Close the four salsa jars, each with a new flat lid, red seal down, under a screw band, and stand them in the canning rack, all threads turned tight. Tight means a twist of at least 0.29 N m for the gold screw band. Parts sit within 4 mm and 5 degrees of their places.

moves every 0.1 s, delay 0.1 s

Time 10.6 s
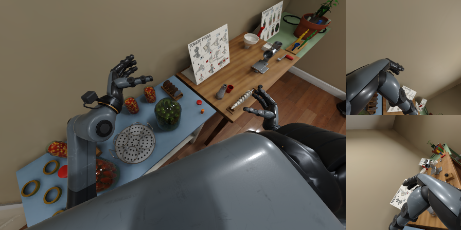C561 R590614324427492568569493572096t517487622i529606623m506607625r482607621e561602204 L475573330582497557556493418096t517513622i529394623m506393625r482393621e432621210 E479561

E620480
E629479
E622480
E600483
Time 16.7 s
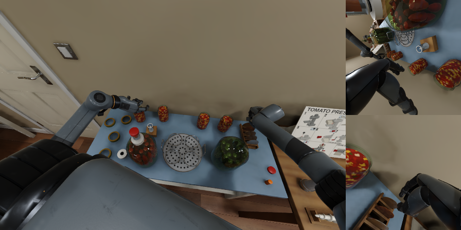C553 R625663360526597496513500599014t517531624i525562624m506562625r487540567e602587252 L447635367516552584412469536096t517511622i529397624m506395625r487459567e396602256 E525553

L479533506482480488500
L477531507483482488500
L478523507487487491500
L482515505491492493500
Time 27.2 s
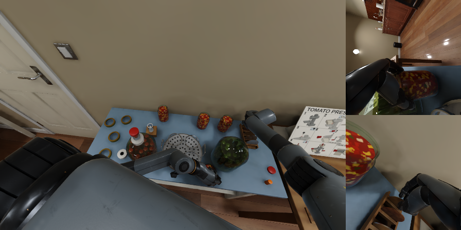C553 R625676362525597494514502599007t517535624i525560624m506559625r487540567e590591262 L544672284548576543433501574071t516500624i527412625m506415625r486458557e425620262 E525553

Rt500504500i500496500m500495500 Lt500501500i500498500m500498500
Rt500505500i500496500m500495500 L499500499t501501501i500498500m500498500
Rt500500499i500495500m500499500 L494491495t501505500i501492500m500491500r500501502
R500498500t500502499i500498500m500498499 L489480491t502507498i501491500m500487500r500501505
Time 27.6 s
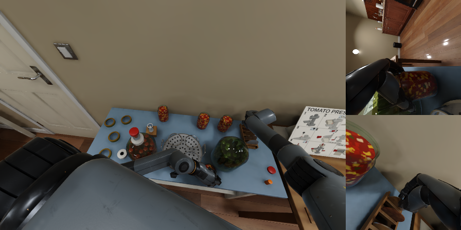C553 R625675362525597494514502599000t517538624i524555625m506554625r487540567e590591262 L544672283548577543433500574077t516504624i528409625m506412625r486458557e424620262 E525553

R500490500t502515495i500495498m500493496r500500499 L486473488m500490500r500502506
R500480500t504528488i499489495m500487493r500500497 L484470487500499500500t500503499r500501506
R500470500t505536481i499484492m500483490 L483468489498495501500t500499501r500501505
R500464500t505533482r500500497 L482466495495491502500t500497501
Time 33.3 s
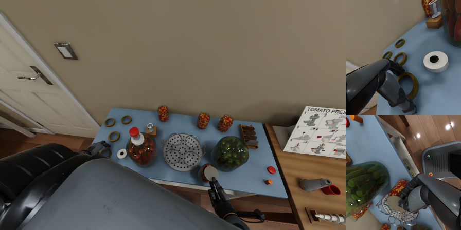C553 R547662273480516597511598486001t517539623i524557625m506555625r487542557e619581217 L393689313500600500495500400090t517506624i528400625m506400625r487460567e415603216 E525553

Rt500494500i501505500m500506500r500500501
Rt500492500i501506500m500507500r500499505
Rt500494500i500504500r500498506
Rr500499506
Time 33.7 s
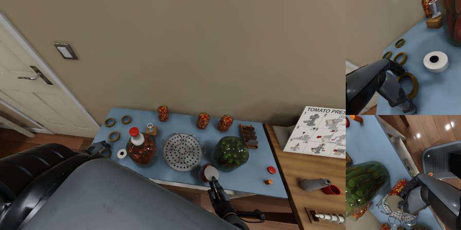C553 R547662273480516597511598486010t517534623i525561625m506561625r487541559e619581217 L393689313500600500495500400090t517506624i528400625m506400625r487460567e415603216 E525553

Rr500500504
R501500495r500500503
R502500490
R503500488500500501500 L500500500
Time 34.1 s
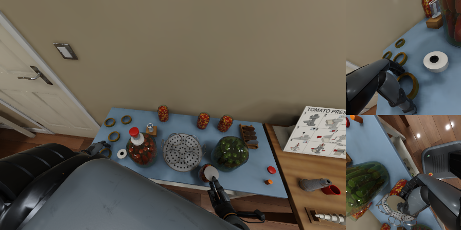C553 R547662272480516597511598486015t517531623i525563625m506563625r487540566e619581216 L393689313500600500495500400090t517506624i528400625m506400625r487460567e415603215 E525553

R503499489501500502500e502496488
R502495493501500503500e502495485
R501491497501501504500e502493486
R500489501502501504500
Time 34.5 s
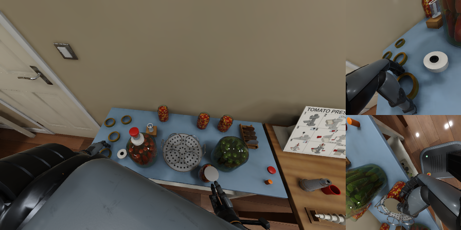C553 R548661268480515597509599487015t517531623i525563625m506563625r487540566e620579211 L393689313500600500495500400090t517506624i528400625m506400625r487460567e415603216 E525553

R500490503502500504500
R500494506502500503500
R499498508501500502500
R498500510
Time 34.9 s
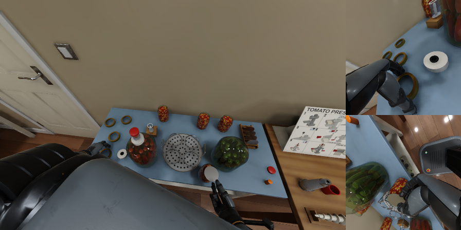C553 R548658269480511597503599489015t517531623i525563625m506563625r487540566e621576209 L393689313500600500495500400090t517506624i528400625m506400625r487460567e415604216 E525553

R498500510
R498500508
R499500507
R499500505
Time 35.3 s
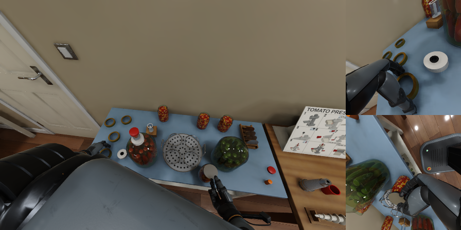C553 R547658273480511597502599489015t517531623i525563625m506563625r487540566e621577211 L393689313500600500495500400090t517506624i528400625m506400625r487460567e415603216 E525553

R499500503
hold
hold
hold
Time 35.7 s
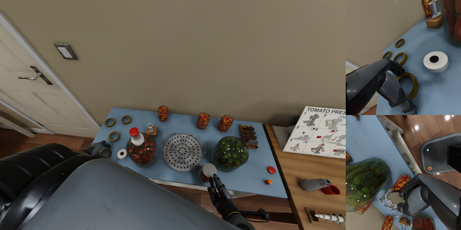C553 R547658274480511597502599490015t517531623i525563625m506563625r487540566e621578212 L393689313500600500495500400090t517506624i528400625m506400625r487460567e415603216 E525553

R503495489t500494500i501506500m500506499 Lt500494500i499506500m500505500
R505491479501500499500t500489500i501511500m500511499 Lt500488500i499511500m500511500
R505495478505497491500t500484500i501516500m500516500 Lt500489500i499511500m500512500
R505503483508493482500t500483500i502517500m500517500 Lt500489500i499511500m500512500
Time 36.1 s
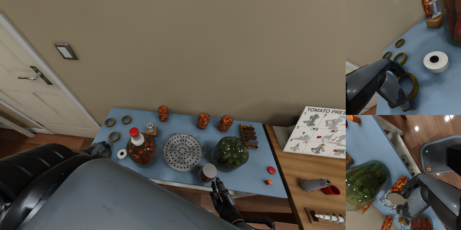C553 R548655269479510597505599491031t517523623i526571625m506571624r487540566e622575208 L393689313500600500495500400073t517498624i528409625m506408625r487460567e415603216 E525553

R505509489511490478500t500482500i502517500m500517500 Lt500501500i500499500m500512500
R505512492512489476500t500482500i502517500m500517500 Lt500492500i500502500m500502499
R504512494511491474500t501485500i502516500m500517500 Lt501476499i499508500m500506499r500500498
R503511495510492473500t500485499i501513499m500514500e491521505 Lt502461495i499516499m500512497r500500497
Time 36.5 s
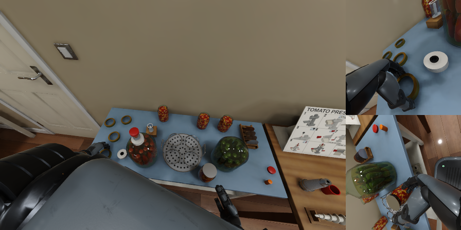C553 R550659263467503594539592510076t517500624i528594625m506594625r487540566e619580207 L393689313500600500495500400068t517497624i527412625m506413625r487460567e415603216 E525553

R501507496509493473500e490520505 Lt502461494i499519499m500517497r500500497
R499504498507496472500e489520502 L499498500t503462493i498521498m500519496r500500497
R498502500506498472500i500501500 L499487500t504462493r500500497
R498503501506499471500i500501500 L501475499499502500500r500500497
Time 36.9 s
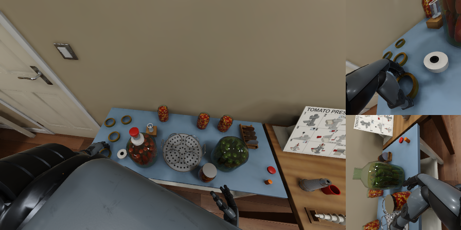C553 R550662262461508592575561526096t516489622i529604624m506605625r487540566e614591209 L393687313500600500495500400065t516494624i527412625m506412624r487460562e415602215 E525553

R497505502505501471500 L505469492496508500500r500500497
R495507503504504471500 L512468483491514501500
R493511504504505473500e475529493 L521476471486519500500r500499497
R492513505503505476500e473527492 L530488462482522499500
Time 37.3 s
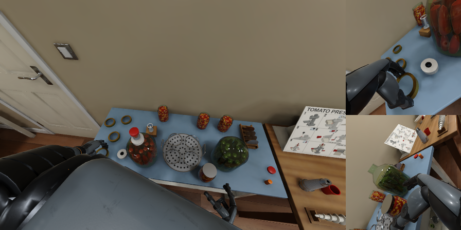C553 R548665263469516594593526526096t516488622i529605624m506605625r487540566e608600209 L397675308497600491480491402065t516494624i527412625m506413624r487460559e410595211 E525553

R492510504502504481500e478521496 L536494457481523496500
R493506503501503487500e484514495 L539496455481523493500t505462493m500519497r500499499
R497503502500502493500e491507495 L542496456484522489500
L545495458487521487500
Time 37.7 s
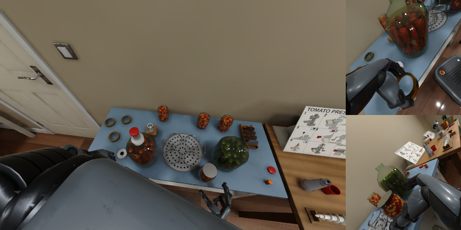C553 R546669265479521596598501521096t516488622i529605624m506605625r487540566e598609206 L413672288497594465448469421065t516494624i527412625m506413624r487458557e403585209 E525553

L547494462490520485500
L550491465493520483500
L553488470496520482500
L555486474499519482500
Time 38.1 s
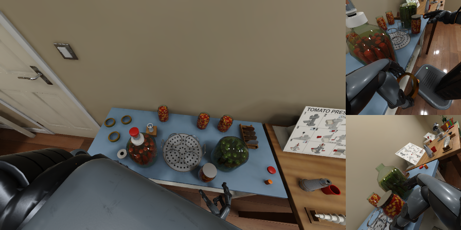C553 R546669265480521596598500521096t516488622i529605624m506605625r487540566e597609205 L435669271505588454420475445065t517494624i527412625m506413624r487458557e401581208 E525553

L556483481502517483500e506506498
L558481486505517484500e507509499
L559480491508517485500e505512503
L559479496509516486500e504515507
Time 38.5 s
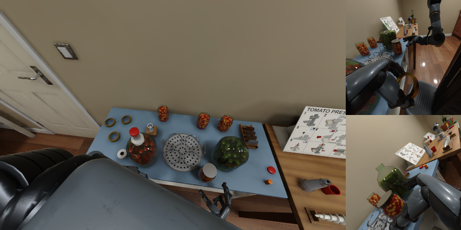C553 R546669265479521596598500521096t516488622i529605624m506605625r487540566e597609205 L460661264513589456405498468065t517494624i527412625m506413624r487458557e403583207 E525553

L558479501510515489500e504520513
L559479504511515491500e505526519
L558479507512514493500e507532526
L559480510512514495500e512539534
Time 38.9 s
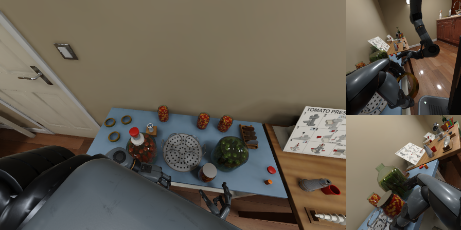C553 R546669265479521596598500521096t516488622i529605624m506605625r487540566e597609205 L489651265518593468402517496065t517494624i527412625m506413624r487458557e405595216 E525553

L560481513512514497500e519545544
L560483516513514498500e527546552
L559485518513515500500e537544558
L559488519512515502500e548539563
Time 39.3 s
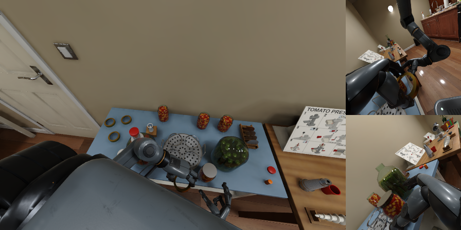C553 R546669265479521596598500521096t516488622i529605624m506605625r487540566e597609205 L511645271515597481403518518065t517494624i527412625m506413624r487458557e412610231 E525553

L559494521511515504500
L558500522511515505500
R500500500 L550512519509515505500e548507560
L540522516507515505500e537499553
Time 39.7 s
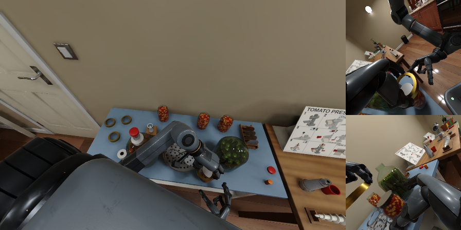C553 R546669265479521596598500521096t516488622i529605624m506605625r487540566e597609205 L536644280505600495410507542065t517494624i527412625m506413624r487458557e436624260 E525553

L523525511504510503500e521497530
L509523505502505501500
L501514501
hold
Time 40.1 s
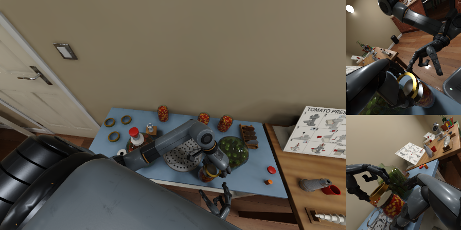C553 R546669265479521596598500521096t516488622i529605624m506605625r487540566e597609205 L545654284499600500416500554065t517494624i527412625m506413624r487458557e446623275 E525553

hold
hold
R502506510
R503513520 L500500500
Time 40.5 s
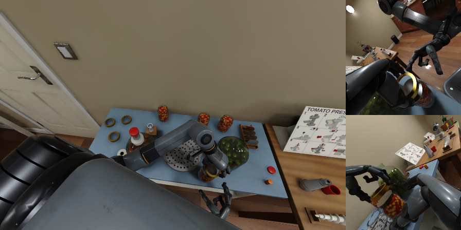C553 R546669265479521596598500521096t516488622i529605624m506605625r487540566e597609205 L545654285500600500416500554065t517494624i527412625m506413624r487458557e446623274 E525553

R502515525
R501515526 L500500500
R499514526
R498512524
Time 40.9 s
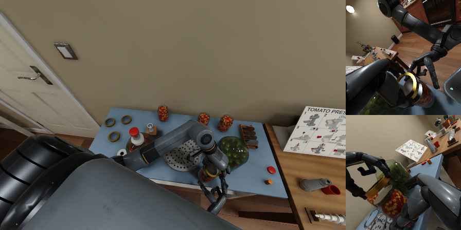C553 R547676277480520596598500521096t516488622i529605624m506605625r487540566e594612210 L545655285500600500416500554065t517494624i527412625m506413624r487458557e446623274 E525553

R497509521
R496507517
R497504510
Rr500500501
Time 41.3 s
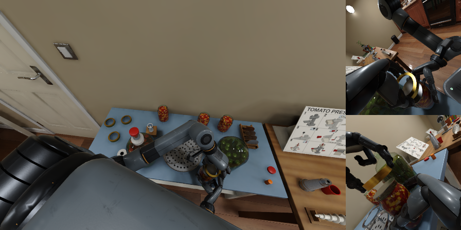C553 R545679285480521596598500521096t516488622i529605624m506605625r487540566e590615214 L545655285500600500416500554065t517494624i527412625m506413624r487458557e446623274 E525553

hold
hold
Rt500510501i499495501m500494500
Rt500516501i499489501m500489500
Rt500515501i499487500m500488500
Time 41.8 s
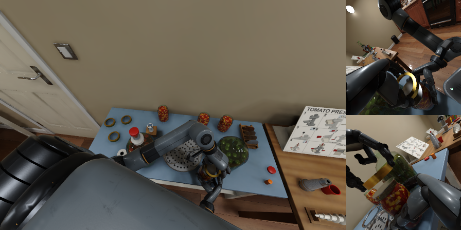C553 R545680285480521596598500521090t517494623i529601625m506601625r487540566e590615215 L545655285500600500416500554065t517494624i527412625m506413624r487458557e446623274 E525553

Rt500500501i499490499m500488500
R501500501t500497500i499490499m500488500
Ri499493500m500492500
Rt501515501m500496500r500500499
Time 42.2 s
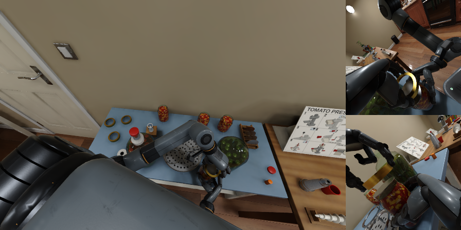C553 R545680286480521596598500521074t516495623i527586624m506587625r487540566e590615215 L545655285500600500416500554065t517494624i527412625m506413624r487458557e446623274 E525553

Rt501532500i499491500m500491498r500500497
Rt502543497i499485499m500485497
Rt502540497i499483499r500500497
Rt503540496i499481499m500481497r500500497
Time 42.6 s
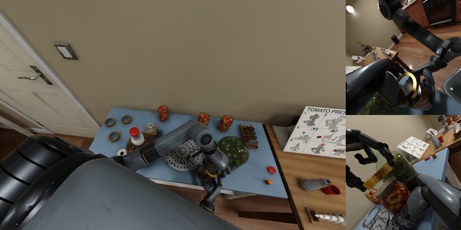C553 R545680286479521596598500521071t516500624i527587624m506588625r487540564e590615215 L545654285500600500416500554065t517494624i527412625m506413624r487458557e447623274 E525553

Rr500500497
Rr500500497
hold
Rr500501497
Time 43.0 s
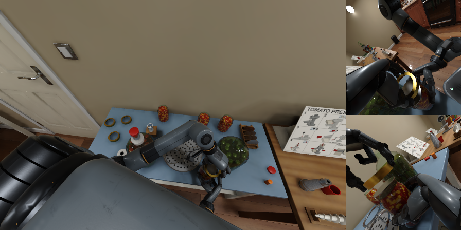C553 R545680285479521596598500521070t516500624i527587625m506588625r487540560e590615215 L545655285500600500416500554065t517494624i527412625m506413624r487458557e446623274 E525553

L499503502
L497508505
Rr500501499 L496510506
L496509504
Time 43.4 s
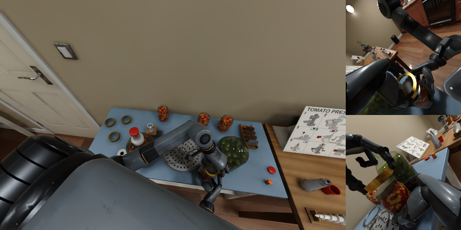C553 R545680286479521596598500521070t516500624i527587625m506588625r487541557e590615215 L544657286500600500416500554065t517494624i527412625m506413624r487458557e446623274 E525553

L498509502
L500508501
L500506500
hold
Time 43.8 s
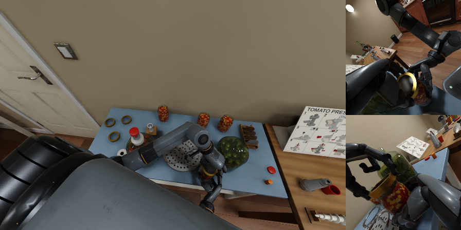C553 R545680285479521596598500521070t516500624i527587625m506588625r487542557e590615215 L543660287500600500416500554065t517494624i527412625m506413624r487458557e445623274 E525553

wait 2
Lt502480499i499510500m500509499
Lt500501500i500501500m500501500
L499500500i500499500m500499500
L499499499500499500500t500501500i500499500m500499500
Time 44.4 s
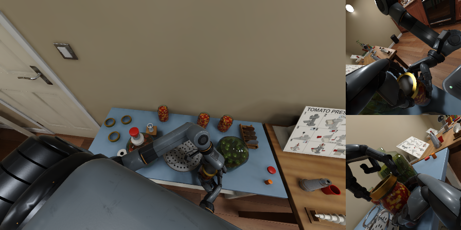C553 R545680285479521596598500521070t516500624i527587625m506588625r487542557e590615215 L543661287500600500416500554067t517495624i527411625m506412625r487458557e445623274 E525553

L499499499500492500500t500501500i500498500m500498500
L499500499500483500500t500502500i500498500m500498500
L499500500500473500500t500509500i501492500m500492500r500501504
L500499500500466500500t500511499i501490500m500487499r500502506e487502468
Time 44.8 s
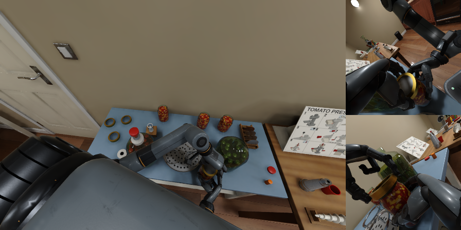C553 R545680285479521596598500521070t516500624i527587625m506588625r487542557e590615215 L543661286500600500410500543072t517497624i528408625m506409625r487458557e443624270 E525553

L500499499500468500500t500507500i501494500m500491500r500502506e488500476
L501500499500475499500m500498500r500501505
L501500500500486499500r500500504
hold
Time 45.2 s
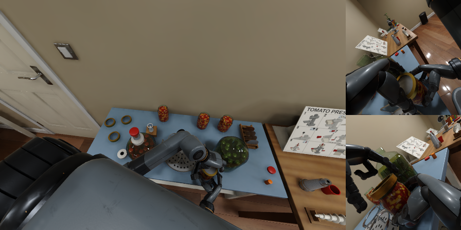C553 R545680286479521596598500521070t516500624i527587625m506588625r487542557e590615215 L543661286500600500400500498092t517508623i528400625m506398624r487460564e438624259 E525553

hold
Lr500500501
Lt500498500i500503500m500503500
L500501500t500492500i499509500m500508500
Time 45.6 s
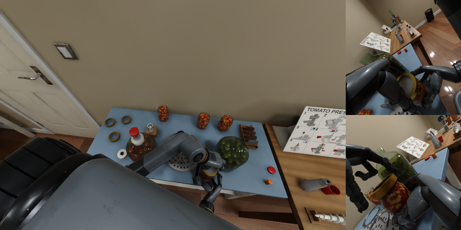C553 R545680285479521596598500521070t516500624i527587625m506588625r487542557e590615215 L543661286500600500400500494091t517507624i528400625m506400625r487460566e438624257 E525553

Rt504540496r500501500 Lt500489500i499512500m500512500
L500501500t500490500i499511500m500512500
L500501500500501500500t500490500i499512500m500512500
L499501500500508501500t500497500i500501500m500501500
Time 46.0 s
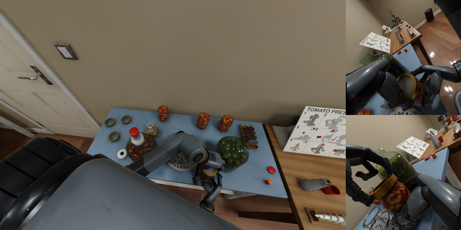C553 R545680285479521596598500521070t516500624i527587625m506588625r486543557e590615215 L543661286501600500400501495069t517496624i527411625m506411625r487460567e438624257 E525553

L498501500500517501500t501487500i500505500m500505499r500500499
L499501501500527500500t501473498i499513500m500512498r500500497
L499501501500535500500t502463495i498520499m500519497
L500502500500538501500r500500497
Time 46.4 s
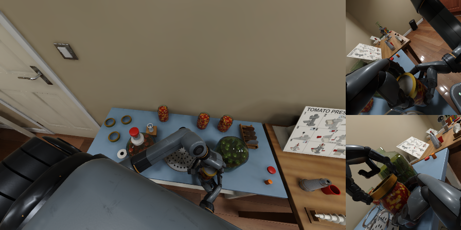C553 R545680285479521596598500521070t516500624i527587625m506588625r486543557e590615215 L543661286501600500405500532066t517493624i527411625m506411624r487460564e440623270 E525553

L500502500500540501500t503463493i498522498m500521496r500500497
L499501501500541501500r500500497
L499501501500540501500r500500497
L500501501500536501500
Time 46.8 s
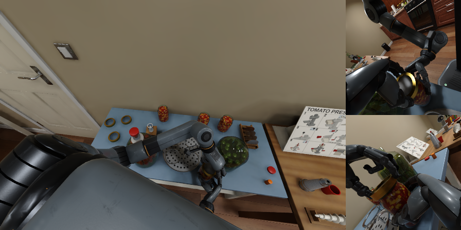C553 R545680285479521596598500521070t516500624i527587625m506588625r486543557e590615215 L543661286500600500435500576065t516493624i527412625m506412624r487460561e446620283 E525553

L500501501500528501500r500499497
L499501501500515501500
L499501501500505500500
Lr500499499
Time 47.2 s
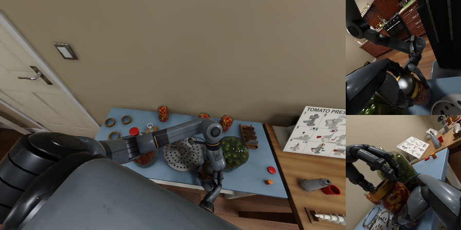C553 R545680286479521596598500521070t516500624i527587625m506588625r486543557e589615215 L543661287500600499464501593065t516493624i527412625m506412624r487459558e455617292 E525553

hold
Lt503472497i499516500m500515498
Lt501490500i500505500m500505500
L500501500t500501500i500499500m500499500r500501500
Lt500501500i500499500m500499500
L501500500501498501500t500501500i500499500m500499500
L501500500500491501500t500501500i500498500m500498500
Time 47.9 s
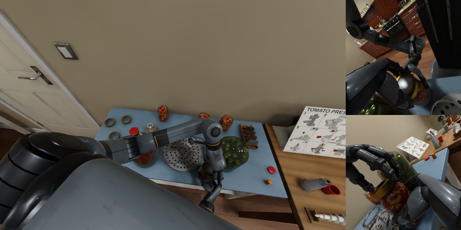C553 R545680286480521596598500521070t516500624i527587625m506588625r486543557e590615215 L544662287500600500463500593070t516496624i528410625m506410624r487459557e455617292 E525553

L500500500500481500500t500506500i500495500m500495500r500500502e486508485
L499500500500469499500t501512499i501490500m500490500r500501505
L499500500500461499500t501510500i501493500r500501506
L499500500500457500500t501505500m500496500r500501506
